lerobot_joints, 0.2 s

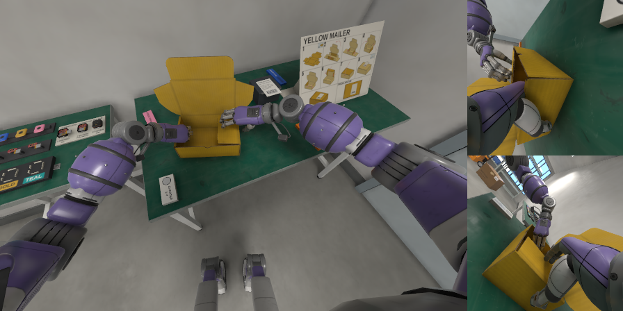R joints 69 38 -62 84 108 -37 -82, 548 -36 858, 36 36 -86, 1 92 39, 73, tips 15 4 125, 20 91 126, 4 94 125, -12 92 121. L joints 44 33 -25 90 62 -51 -97, 569 180 805, 69 7 -72, 3 99 12, 7, tips 14 -36 124, 21 -58 125, 4 -58 125, -12 -55 122. Torso joints 447. Base. Head -4 59. Camera 147 -5 1316, 51 -4 -86, -7 -100 0
{"right_j1.pos": 69.0, "right_j2.pos": 38.0, "right_j3.pos": -61.5, "right_j4.pos": 84.1, "right_j5.pos": 107.8, "right_j6.pos": -36.7, "right_j7.pos": -82.3, "right_grip.pos": 76, "right_thumb_x.pos": 15.2, "right_thumb_y.pos": 3.9, "right_thumb_z.pos": 124.9, "right_index_x.pos": 20.5, "right_index_y.pos": 90.8, "right_index_z.pos": 125.7, "right_middle_x.pos": 4.1, "right_middle_y.pos": 93.7, "right_middle_z.pos": 125.4, "right_ring_x.pos": -12.5, "right_ring_y.pos": 92.2, "right_ring_z.pos": 121.4, "left_j1.pos": 43.6, "left_j2.pos": 33.5, "left_j3.pos": -25.1, "left_j4.pos": 90.0, "left_j5.pos": 62.4, "left_j6.pos": -50.9, "left_j7.pos": -96.5, "left_grip.pos": 7, "left_thumb_x.pos": 13.7, "left_thumb_y.pos": -36.3, "left_thumb_z.pos": 124.0, "left_index_x.pos": 21.0, "left_index_y.pos": -58.0, "left_index_z.pos": 125.4, "left_middle_x.pos": 4.1, "left_middle_y.pos": -57.8, "left_middle_z.pos": 124.7, "left_ring_x.pos": -12.2, "left_ring_y.pos": -55.1, "left_ring_z.pos": 122.0, "t1.pos": 447.2, "forward.pos": 0.0, "left.pos": 0.0, "turn_left.pos": 0.0, "pan.pos": -4.0, "tilt.pos": 58.9}

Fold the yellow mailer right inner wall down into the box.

{"right_j1.pos": 69.0, "right_j2.pos": 35.0, "right_j3.pos": -61.2, "right_j4.pos": 79.3, "right_j5.pos": 107.5, "right_j6.pos": -40.0, "right_j7.pos": -90.7, "right_grip.pos": 29, "right_thumb_x.pos": 17.2, "right_thumb_y.pos": 39.9, "right_thumb_z.pos": 119.9, "right_index_x.pos": 20.5, "right_index_y.pos": 69.8, "right_index_z.pos": 124.7, "right_middle_x.pos": 4.1, "right_middle_y.pos": 81.7, "right_middle_z.pos": 124.4, "right_ring_x.pos": -12.5, "right_ring_y.pos": 87.2, "right_ring_z.pos": 121.4, "left_j1.pos": 43.4, "left_j2.pos": 33.5, "left_j3.pos": -25.0, "left_j4.pos": 89.8, "left_j5.pos": 62.8, "left_j6.pos": -50.5, "left_j7.pos": -97.2, "left_grip.pos": 0, "left_thumb_x.pos": 13.7, "left_thumb_y.pos": -39.3, "left_thumb_z.pos": 123.0, "left_index_x.pos": 21.0, "left_index_y.pos": -56.0, "left_index_z.pos": 124.4, "left_middle_x.pos": 4.1, "left_middle_y.pos": -58.9, "left_middle_z.pos": 124.7, "left_ring_x.pos": -12.4, "left_ring_y.pos": -53.5, "left_ring_z.pos": 121.0, "t1.pos": 447.1, "forward.pos": 0.0, "left.pos": 0.0, "turn_left.pos": 0.0, "pan.pos": -3.9, "tilt.pos": 58.9}
